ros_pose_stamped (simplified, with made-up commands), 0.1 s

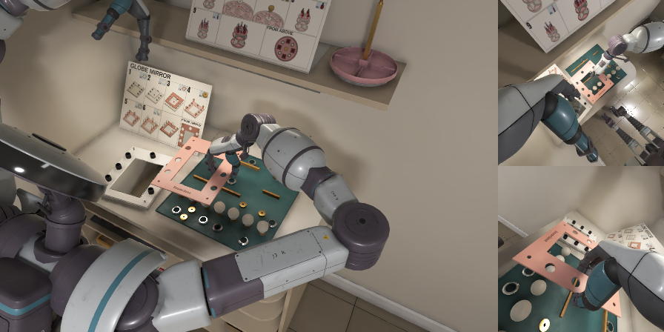R 658 -94 145, 1 -1 -100, 0 100 -1, 49, tips 21 23 153, 33 92 155, 9 93 154. L 574 153 588, -68 0 -74, -71 27 65, 119, tips 21 14 152, 30 -130 154, 6 -130 154. Base. Camera -89 -512 1017, 65 28 -70, 42 -91 3
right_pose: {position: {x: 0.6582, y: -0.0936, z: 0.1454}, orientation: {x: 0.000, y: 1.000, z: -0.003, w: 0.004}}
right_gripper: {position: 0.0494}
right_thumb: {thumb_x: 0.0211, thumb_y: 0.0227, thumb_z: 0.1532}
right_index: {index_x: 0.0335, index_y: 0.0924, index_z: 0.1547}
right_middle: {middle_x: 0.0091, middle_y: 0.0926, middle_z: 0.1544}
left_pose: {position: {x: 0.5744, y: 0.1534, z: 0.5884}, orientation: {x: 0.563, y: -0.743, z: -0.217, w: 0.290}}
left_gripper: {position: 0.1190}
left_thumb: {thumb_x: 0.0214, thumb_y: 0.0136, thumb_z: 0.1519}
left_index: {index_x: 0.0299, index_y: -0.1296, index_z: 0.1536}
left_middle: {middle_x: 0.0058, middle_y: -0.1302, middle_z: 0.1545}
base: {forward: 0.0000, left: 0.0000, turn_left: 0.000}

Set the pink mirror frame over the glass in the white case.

right_pose: {position: {x: 0.6235, y: -0.0629, z: 0.1499}, orientation: {x: -0.008, y: 1.000, z: 0.000, w: 0.001}}
right_gripper: {position: 0.0344}
right_thumb: {thumb_x: 0.0230, thumb_y: 0.0436, thumb_z: 0.1492}
right_index: {index_x: 0.0325, index_y: 0.0810, index_z: 0.1528}
right_middle: {middle_x: 0.0091, middle_y: 0.0816, middle_z: 0.1514}
left_pose: {position: {x: 0.5747, y: 0.1537, z: 0.5872}, orientation: {x: 0.563, y: -0.743, z: -0.217, w: 0.290}}
base: {forward: 0.0000, left: 0.0001, turn_left: 0.000}
